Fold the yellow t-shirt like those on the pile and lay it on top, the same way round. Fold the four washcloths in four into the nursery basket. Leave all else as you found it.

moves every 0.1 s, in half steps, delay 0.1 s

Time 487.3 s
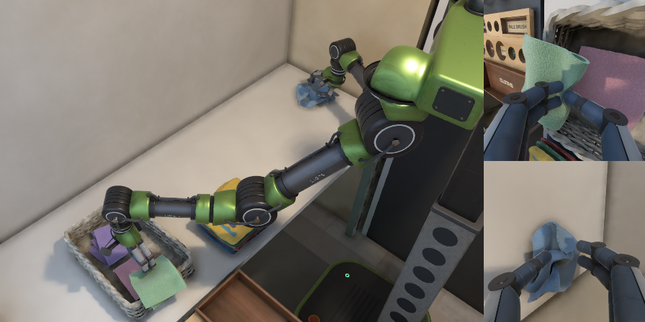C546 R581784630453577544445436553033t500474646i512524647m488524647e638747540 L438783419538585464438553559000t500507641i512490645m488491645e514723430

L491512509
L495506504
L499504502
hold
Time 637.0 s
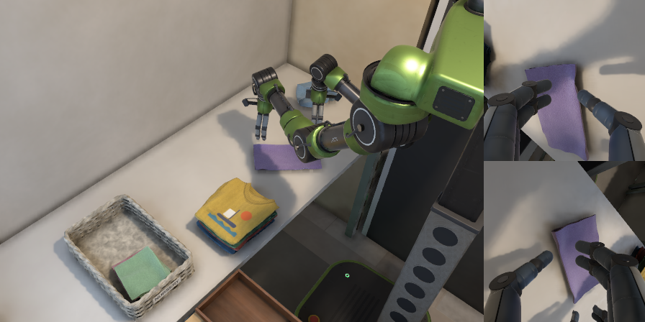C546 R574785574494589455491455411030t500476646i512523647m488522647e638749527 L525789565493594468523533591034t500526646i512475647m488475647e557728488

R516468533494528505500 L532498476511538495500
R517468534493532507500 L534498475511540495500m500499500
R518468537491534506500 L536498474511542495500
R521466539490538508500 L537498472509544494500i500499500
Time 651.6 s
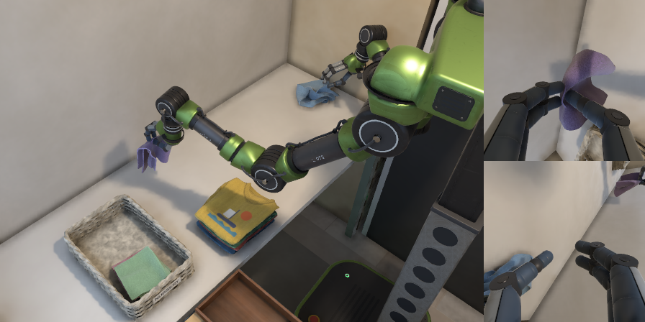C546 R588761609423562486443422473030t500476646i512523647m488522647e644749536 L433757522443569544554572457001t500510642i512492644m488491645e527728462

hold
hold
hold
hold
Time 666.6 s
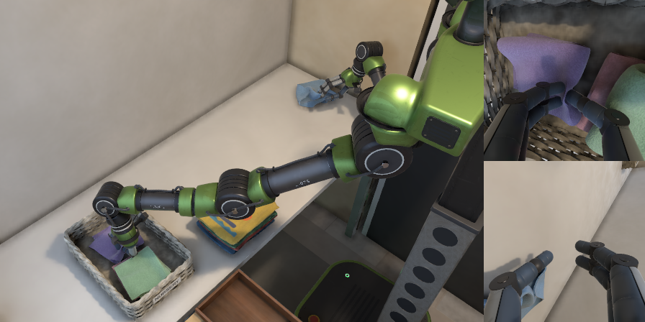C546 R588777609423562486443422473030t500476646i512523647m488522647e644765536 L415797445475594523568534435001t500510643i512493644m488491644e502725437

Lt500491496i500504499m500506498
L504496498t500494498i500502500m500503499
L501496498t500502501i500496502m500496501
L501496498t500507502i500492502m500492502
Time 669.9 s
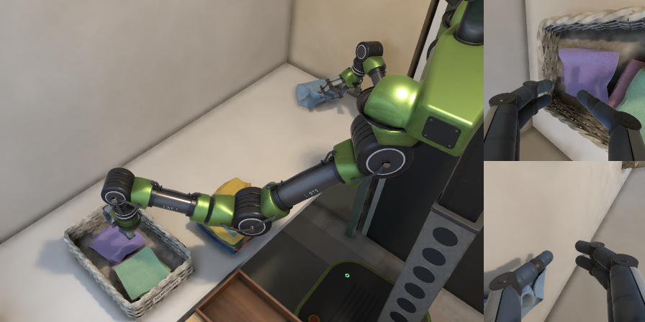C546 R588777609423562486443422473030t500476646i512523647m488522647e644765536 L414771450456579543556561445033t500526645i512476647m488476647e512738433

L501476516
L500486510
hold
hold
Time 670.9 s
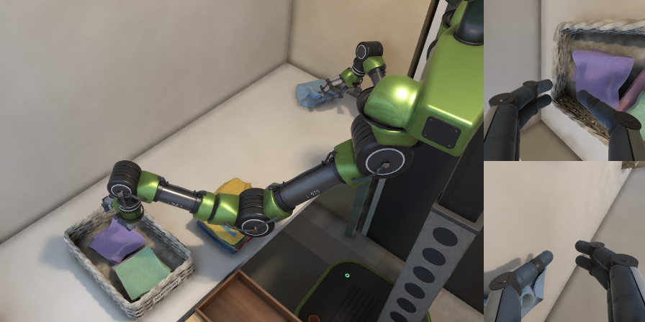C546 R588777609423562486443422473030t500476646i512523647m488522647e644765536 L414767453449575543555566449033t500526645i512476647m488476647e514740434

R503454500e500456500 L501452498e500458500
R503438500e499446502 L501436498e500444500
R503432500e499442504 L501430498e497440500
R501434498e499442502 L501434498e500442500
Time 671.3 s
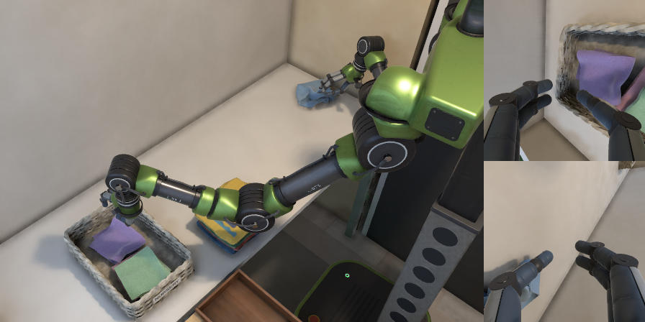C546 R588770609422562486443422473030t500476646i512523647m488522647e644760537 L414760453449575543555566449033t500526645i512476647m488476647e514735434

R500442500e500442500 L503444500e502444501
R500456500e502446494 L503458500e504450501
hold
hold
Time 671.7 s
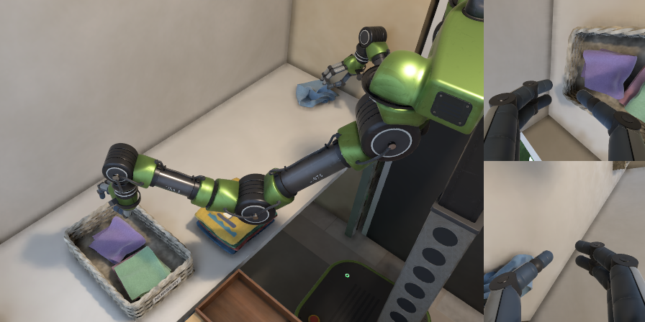C546 R588762609422562486443422472030t500476646i512523647m488522647e644751537 L414751453449575543555566449033t500526645i512476647m488476647e514726434

hold
hold
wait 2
R502502501499504502500 L504498515504498501500
R498506506497508500500m500501500 L507498532507498500500
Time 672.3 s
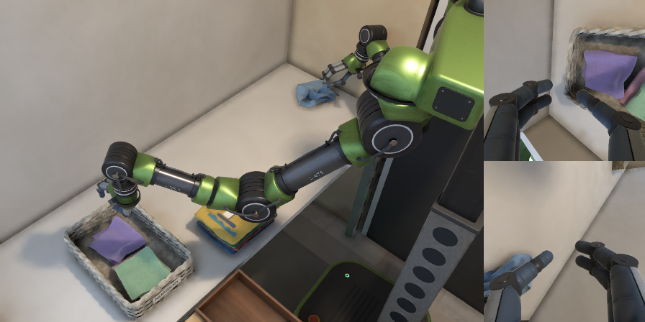C546 R588761609422562486443422472030t500476646i512523647m488522647e644749536 L414750453449575543555566449033t500526645i512476647m488476647e514724434

R496508509497512500500 L510498551510496500500
R493510510496516499500 L515498562513496499500
R492512511497516498500 L519498570516496499500
R492512511495518497500 L523500575516496499500
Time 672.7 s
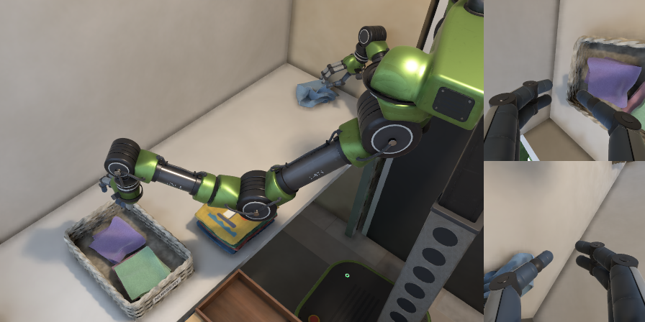C546 R587762610422561489442422476030t500476646i512523647m488523647e644749536 L415750459448573545556568453033t500526645i512476647m488476647e515725436

R492514514495520497500 L525500579517494497500
R491514516494520498500t500499500i500501500 L529500581518494495500
R491516516494522498500 L534498587519494494500
R491516516494522498500 L537500590520494492500
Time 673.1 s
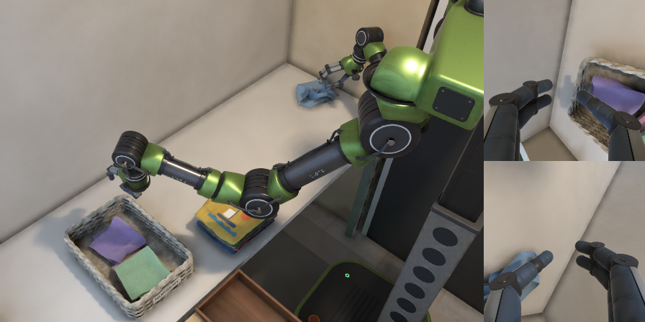C546 R586764612422562495439422485030t500476646i512523647m488523647e644749536 L418750471448570549558571461033t500526645i512476647m488476647e518727439

R491518516494524498500 L542500593521494491500
R493518517495524497500m500501500 L545500595521492491500
R492520519495526497500 L550502596522494489500
R492520519495526497500 L554504597521494488500
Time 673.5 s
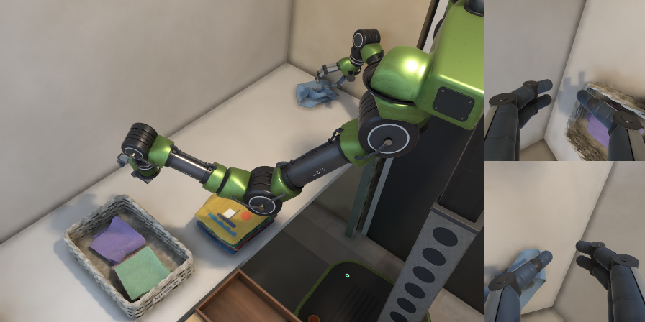C546 R584767615423563503437423495031t500475646i512524647m488523647e643748537 L424750485449566555562572471033t500526645i512476647m488476647e521729443

R492520519495526497500 L558504595520494485500
R493520517495526497500i500501500 L563504595521494483500
R495522518495528497500 L566506593521492481500
R496522517495528497500 L572508592521492481500
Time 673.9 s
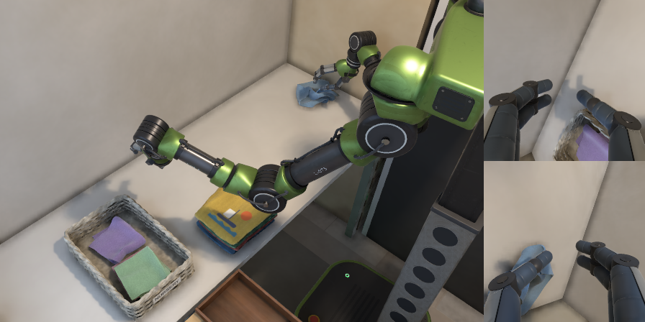C546 R582770618425565511435424505032t500475646i512524647m488524647e643748537 L432751500451564560568570481033t500526645i512476647m488476647e525731447

R496522517495528497500 L576508590519494479500
R496522517495526497500t500499500 L578510587519494477500
R496522517495526497500 L581512584517494475500
R498522516496526495500 L583512580516496474500
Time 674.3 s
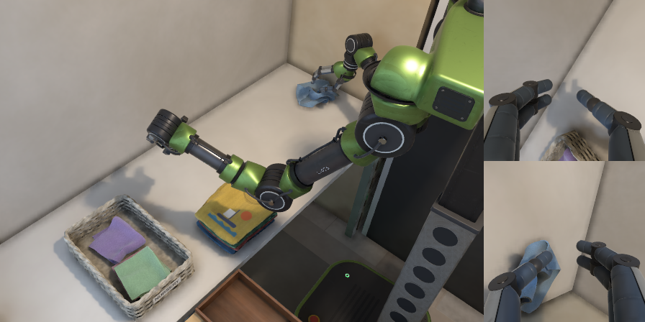C546 R582773621428567520435426517032t500475646i512525647m488524647e642748537 L443752514455562564576564491033t500526645i512476647m488476647e530734450

R498522516496526495500 L585514577516496474500
R500522514496526495500m500501500 L586514573514496473500
R500522514496526495500 L588516569514496473500
R501520513496526495500 L588516562512498472500
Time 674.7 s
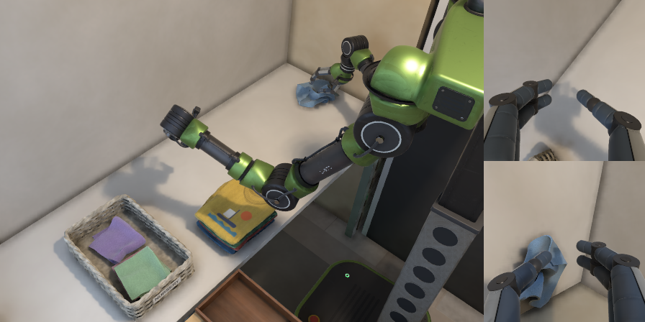C546 R581777624433569528437428527033t500474646i512525647m488524647e641748537 L455754527462563568584554498033t500526645i512476647m488476647e535736453

R501520513498526496500 L589516558510498472500
R500520510498524496500i500501500 L587516554510498472500
R501518508498522496500 L585516550507498473500
R501518508498522496500 L583514546507500473500
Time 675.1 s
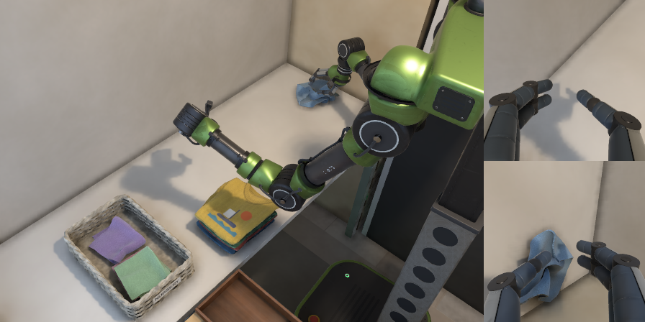C546 R581780626439571536439430537034t500474646i512525647m488525647e640748537 L468756536470564571591541502033t500526645i512476647m488476647e540739454

R503516510498520496500 L582514540506500475500
R503516510500520497500t500499500 L580514536504500476500
R503514507500518497500 L575514533503500478500
R504512505500518497500 L571512528503500478500
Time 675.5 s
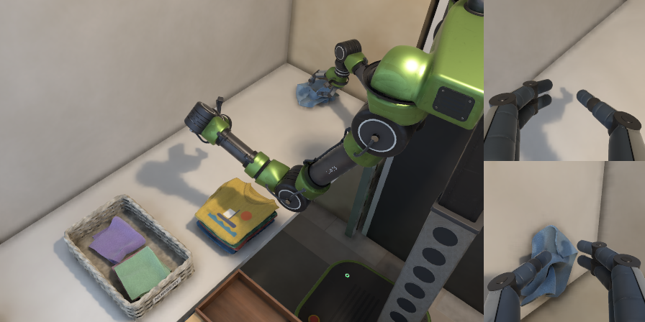C546 R581783628445573541442431544034t500474646i512525647m488525647e640748538 L481759544478565573596528504033t500526645i512476647m488476647e545740455

R502512504500516497500 L564510523502502480500
R502510504500514497500 L555508519501502481500
R503508502 L540506513
hold
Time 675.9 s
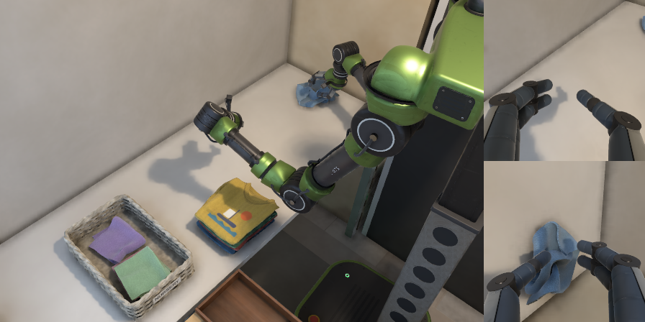C546 R582784629450574546445432550035t500473646i512526647m488525647e639748537 L491760548485566573598518504033t500526645i512476647m488476647e548742455

hold
L504500498501500498500
hold
L501500498
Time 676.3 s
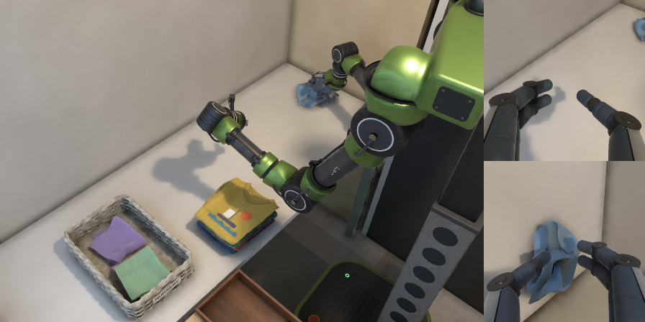C546 R582785629451574547446433551035t500473646i512526647m488525647e639748537 L494761549488567573599515503033t500526645i512476647m488476647e549742455

R500500500
R499502502503504500500
R498506503504510498500
R495512507508520496500 L501500498
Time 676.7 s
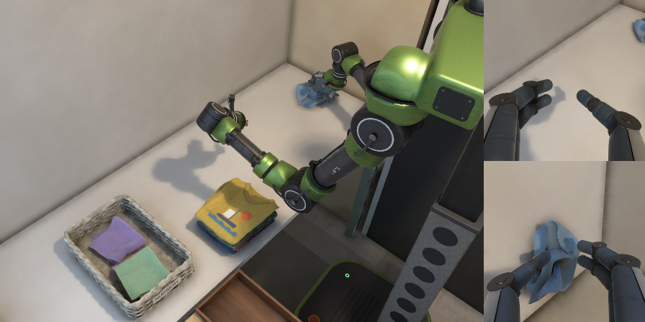C546 R582785630452574547446433551035t500473646i512526647m488525647e639748537 L494761549488567574599514503033t500526645i512476647m488476647e549742455

R493518510512528494500
R490526515516534492500
R487530518519538491500
R487534522520540489500
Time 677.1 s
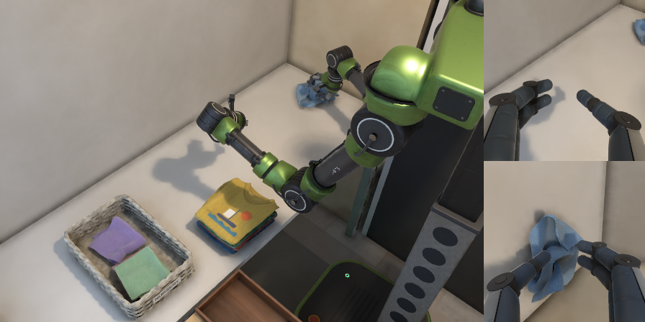C546 R581788632462572558452431554035t500473646i512526647m488525647e638748536 L494761549488567574599514503033t500526645i512476647m488476647e549742455

R486534524519538491500
R487532525516532492500
R487530525512524494500
R488526524
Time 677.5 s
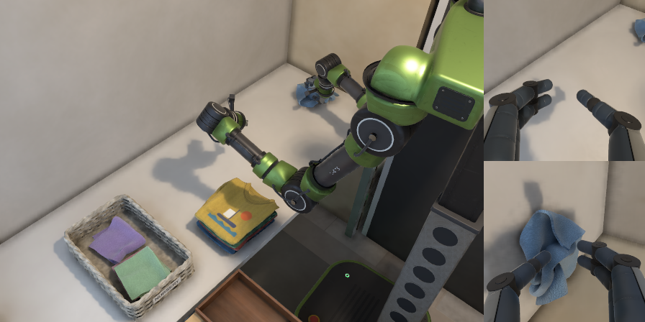C546 R579793636478568570459428556035t500473646i512526647m488525647e635747537 L494761549488567574599514503033t500526645i512476647m488476647e549742455

R489526522
R491522520
R492522521
R491518520
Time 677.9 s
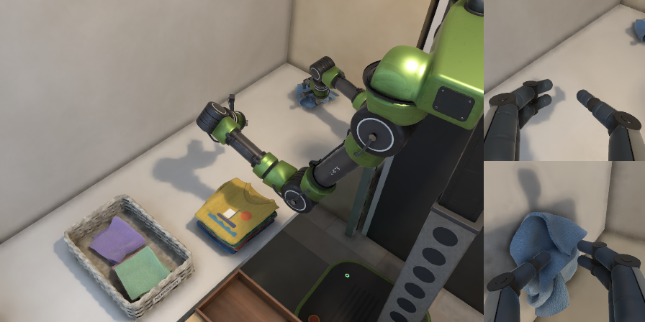C546 R577797640482567572460428557035t500473646i512526647m488525647e633746540 L494761549488567574599514503033t500526645i512476647m488476647e549742455

R491514520
R490510518
R488506516
R488502516
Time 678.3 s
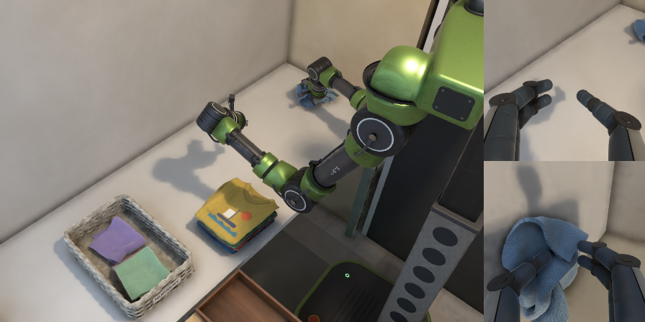C546 R576799643482567572460428557035t500473646i512526647m488525647e630745543 L494761549488567574599514503033t500526645i512476647m488476647e549742455

R487502515
R487502515
R487500515
R488500514
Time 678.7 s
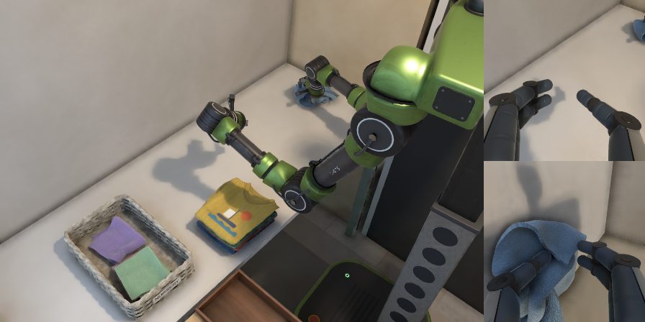C546 R574800646482567572460428557035t500473646i512526647m488525647e628743546 L494761549488567574599514503033t500526645i512476647m488476647e549742455

R489500512
R491500509
R495498507
hold
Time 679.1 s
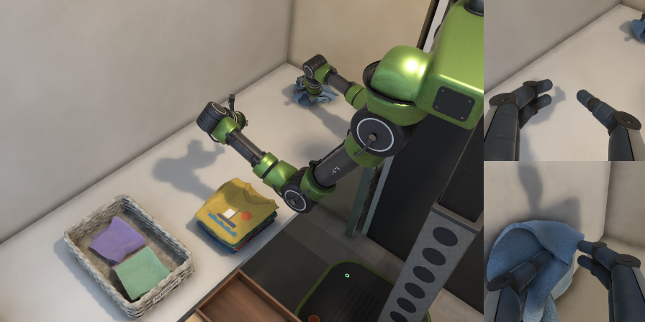C546 R572800648482566572460428556035t500473646i512526647m488525647e627742548 L494761549488567574599514503033t500526645i512476647m488476647e549742455

R500500500
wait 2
R500500500494498498500
R502500501487494498500t500501500i500499500
R503500502476488496500
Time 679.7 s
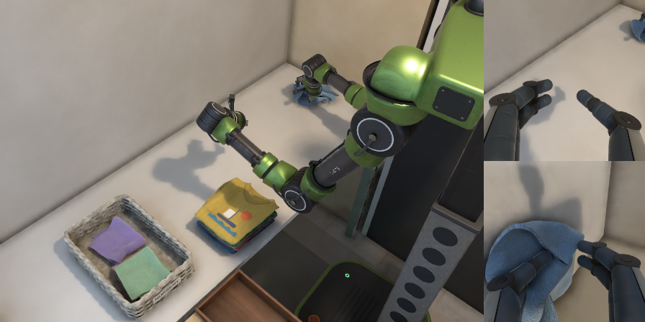C546 R571800648482568571460429557035t500473646i512526647m488525647e626742549 L494761549488566574599514503033t500526645i512476647m488476647e549742455

R505500503469482495500t500502499i500498499m500498499
R503502502463478494500t500501500i500499500m500499500
R504502505460478494500m500499500
R502502504462480495500
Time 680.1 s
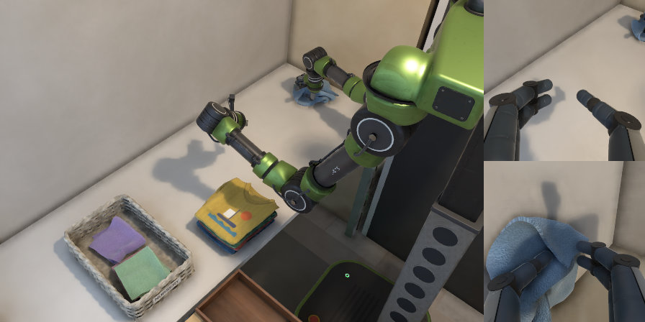C546 R572800648478578558453439564032t500475645i512524647m488524647e624739554 L494761549488566574599514503033t500526645i512476647m488476647e549742455

R502502504463482496500
R502504504463484496500
R501504506463484496500
R501504506466486496500
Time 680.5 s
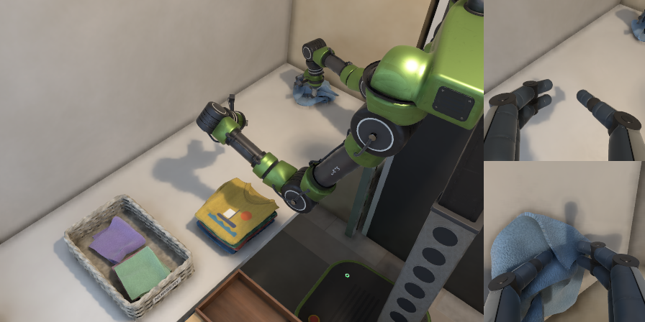C546 R572801649475588540445454569032t500475646i512524647m488524647e621732564 L494761549488566574599514503033t500526645i512476647m488476647e549742455

R501504506468488497500
R500504503475490497500
R502502501481492499500
hold
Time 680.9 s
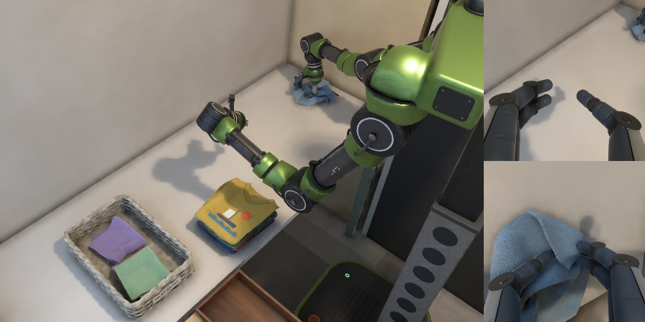C546 R572802649475594523439466572032t500475646i512524647m488524647e616721576 L494761549488567574599514503033t500526645i512476647m488476647e549742455

Rt500500499
hold
hold
Rt500500501
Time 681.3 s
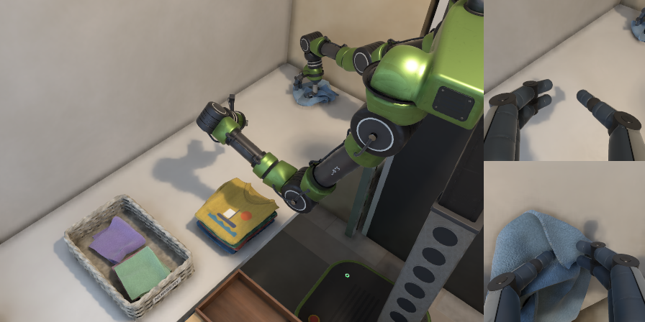C546 R572802649474595520438468572031t500476645i512524647m488524647e615716579 L494761549488567574599514503033t500526645i512476647m488476647e549742455

hold
Rt500501501i500498500m500498500
R501500498t500504499i500495499m500494499
Rt500509497i500491498m500490498
R501500498503500500500t500513495i500488496m500488496
Rt500512496i500490497m500490497
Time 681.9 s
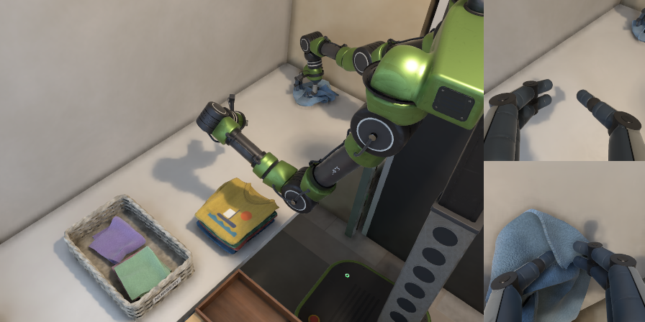C546 R572802649475595520438468572019t500481644i512518646m488517646e615716579 L494761549488567574599514503033t500526645i512476647m488476647e549742455

R501500496503502500500t500507498
R501500496503502500500t500502500i500498500m500498500
R501500496504502501500t500499502i500500501m500500501
Rt500498502
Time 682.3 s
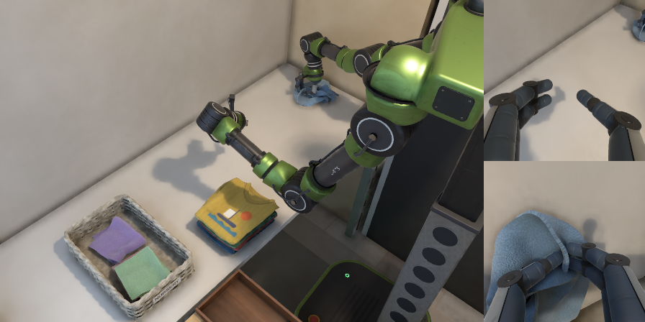C546 R572803649475594521439467572003t500490641i512511644m488510644e615718578 L494761549488567574599514503033t500526645i512476647m488476647e549742455

R500500497504500501500i500500501
Rt500500501i500499500m500499500
R501500496503500500500i500499500
R501500496503500500500t500502499i500498500m500498500
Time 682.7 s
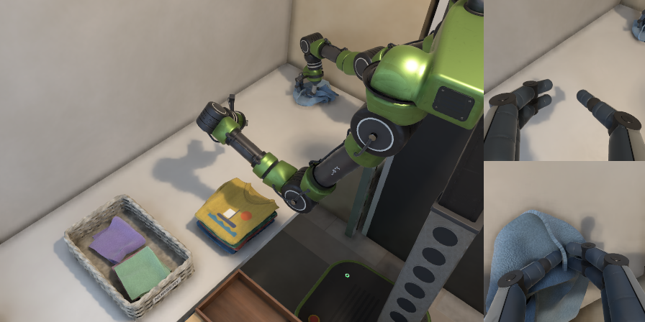C546 R571803649475594523439466571005t500488643i512511644m488510644e616720577 L494761549488567574599514503033t500526645i512476647m488476647e549742455

R501500496504502498500t500506498i500495499m500495499
Rt500508496i500494498m500494498
R501500498504502501500t500509496i500492497m500492497
R501500498504500501500t500509496i500492497m500492497
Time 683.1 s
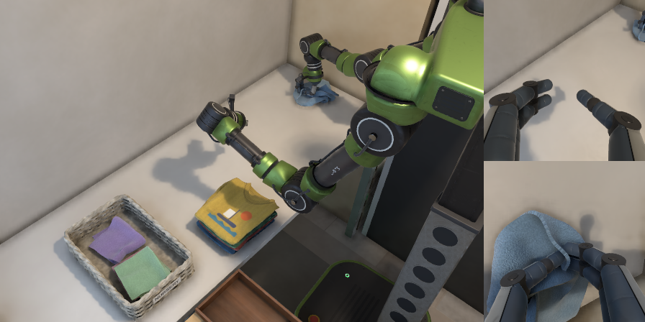C546 R571803649476594525439465571000t500492642i512508644m488507644e616721575 L494761549488567574599514503033t500526645i512476647m488476647e549742455

R501500498504500501500t500510496i500492497m500491497
R501500496t500513494i500490496m500489496
R501500496503500500500t500515492i500487495m500487494
R501500496503500500500t500519489i500484493m500484492
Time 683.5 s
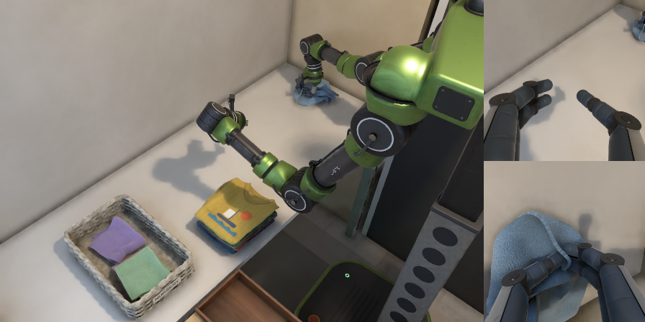C546 R571803649475593527439464571000t500494642i512506644m488506644e617722574 L494761549488567574599514503033t500526645i512476647m488476647e549742455

R500500497504502501500t500521487i500483491m500482490
Ri500483491m500481490
Rt500521487i500483491
hold
